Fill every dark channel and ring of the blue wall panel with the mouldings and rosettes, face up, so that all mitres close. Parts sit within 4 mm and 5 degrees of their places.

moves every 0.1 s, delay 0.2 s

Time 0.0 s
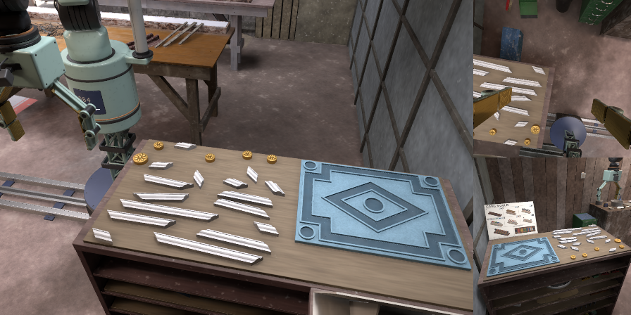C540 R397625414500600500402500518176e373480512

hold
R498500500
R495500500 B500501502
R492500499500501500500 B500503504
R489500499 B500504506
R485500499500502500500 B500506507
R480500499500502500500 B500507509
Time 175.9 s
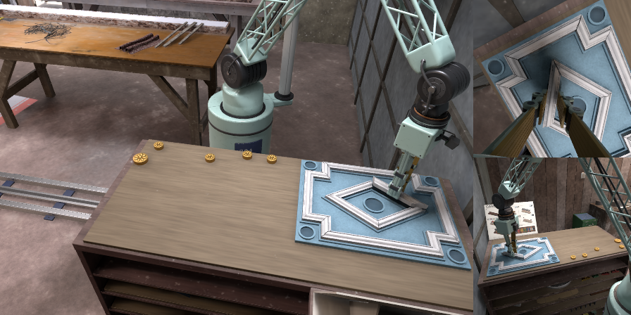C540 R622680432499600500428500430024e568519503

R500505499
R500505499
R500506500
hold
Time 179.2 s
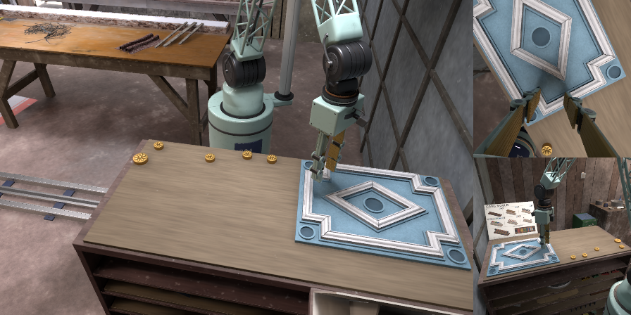C540 R567672445502600500426501433058e534502521

R443501512
R443501513500501503500
R443500512501502502500
R443500512
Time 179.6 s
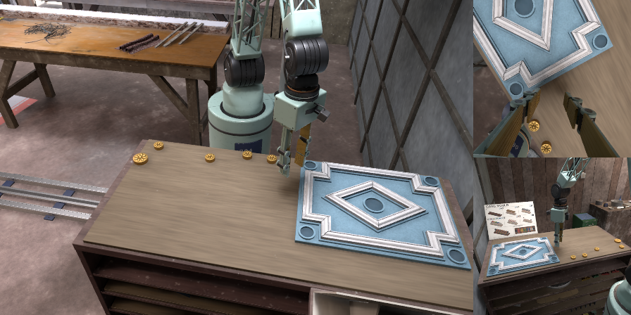C540 R540672451502600499425501434058e521499528

R442500512
R442500513500501504500
R443500513
R443500512501502503500
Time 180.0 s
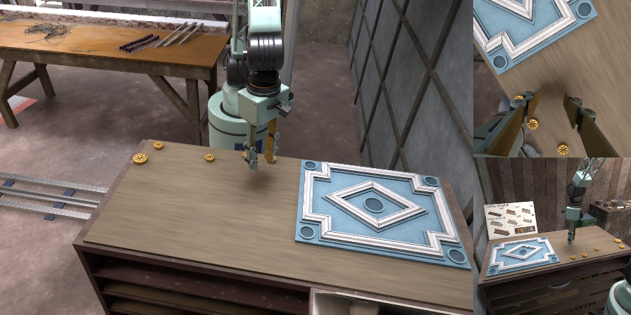C540 R520672455503600500424502435058e514497532

R442500512
R442501512
R443501513500501504500
R443501512
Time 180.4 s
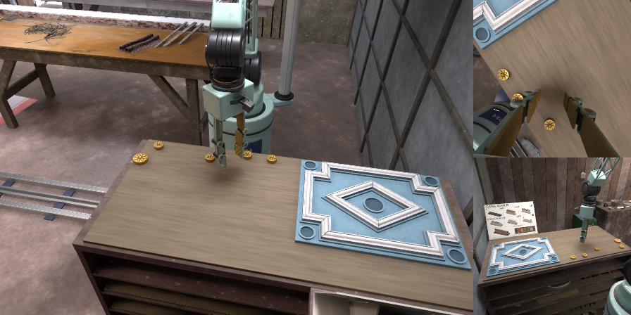C540 R497672461503600500422502437058e506496536

R443500513501502504500
R442500512
R442500513
R442501512501501503500
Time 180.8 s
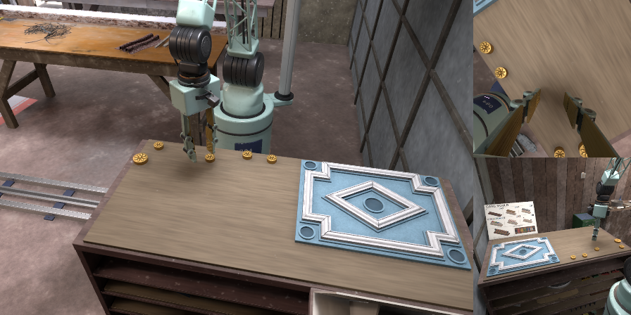C540 R471672467503600499421502439058e496497538

R442501512
R442501512501502504500
R443501512
R446505511
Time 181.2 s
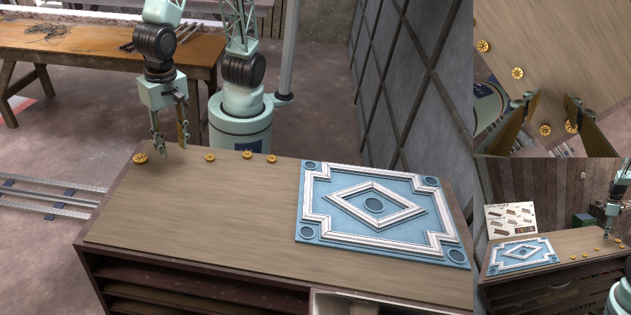C540 R450672472503600499421502439058e488497538

R451510510502501503500
R464517507
R479520504
R491516502
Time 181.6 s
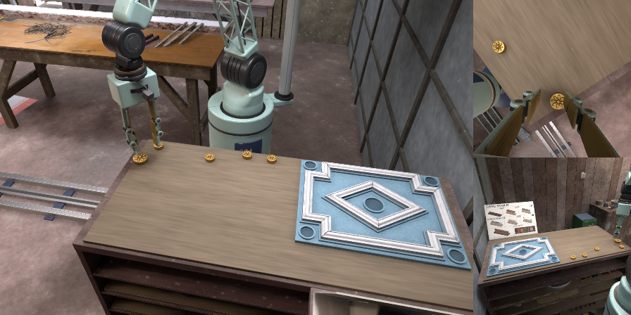C540 R428674477502600499420501441058e477500536

R497509500
R500504500
hold
hold
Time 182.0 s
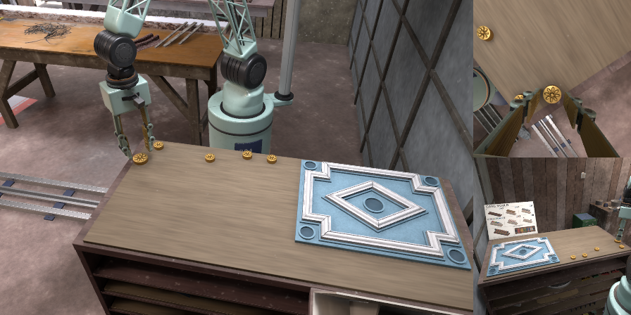C540 R423680478501600500419501441058e472503532

hold
R500505500
R499510501
R499513501
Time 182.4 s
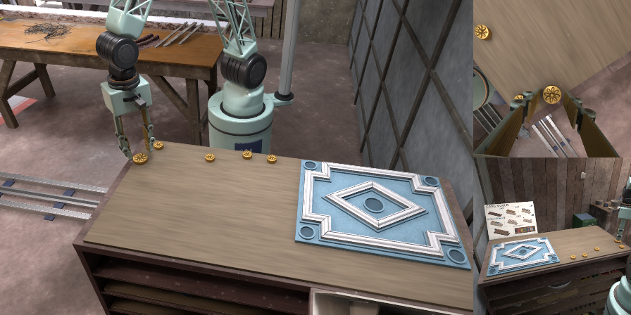C540 R423680478500600500419500441058e472503531

R500511500
R500509499
R500506500
hold
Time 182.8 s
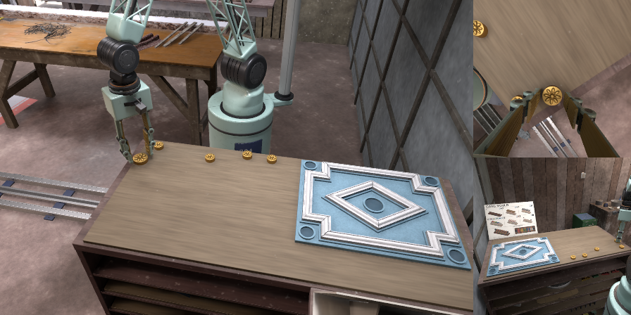C540 R423685478500600500419500441058e469504528

hold
hold
hold
R500500500500501500482
